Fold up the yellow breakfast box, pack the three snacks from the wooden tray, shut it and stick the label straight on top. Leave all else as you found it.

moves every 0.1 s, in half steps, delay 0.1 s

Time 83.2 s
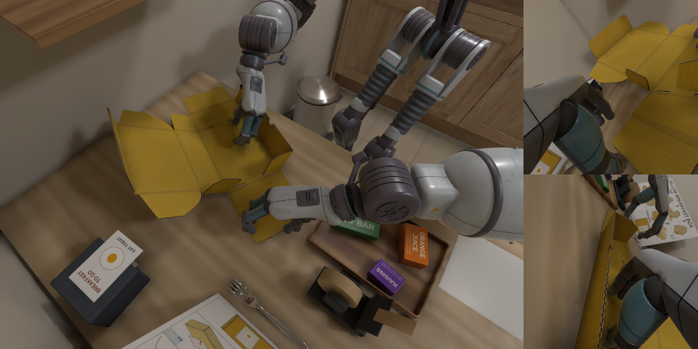C557 R486646384456589487521496402059t517520653i527597653m506601654e532626519 L506638307466594495594534496062t521483653i530401654m506401654e661582303

L492520497500500500500
L494518500
hold
hold
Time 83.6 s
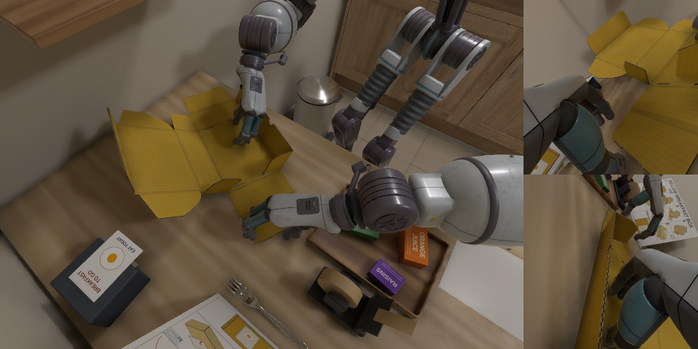C557 R486646384456589487521496402059t517520653i527597653m506601654e532626519 L506641306465594495594535496061t521482653i530401654m506401654e661582303

hold
hold
L490510503t501502501
L488508509
L486508514t502502501
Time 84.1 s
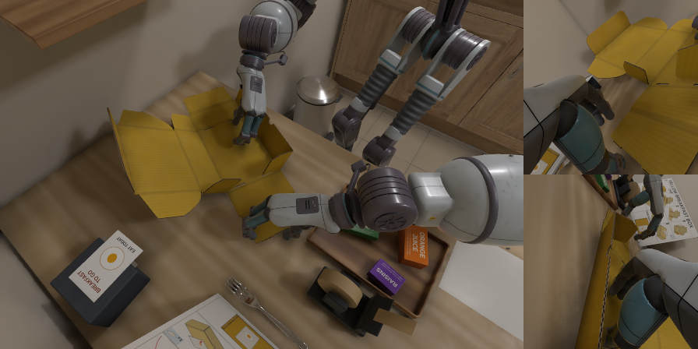C557 R486646384456589487521496402059t517520653i527597653m506601654e532626519 L505641306466594495594534496062t520483653i530401654m506401654e660583303

R489548502 L486508514
L486508516t503502500
L486508514t504501500
L488508509
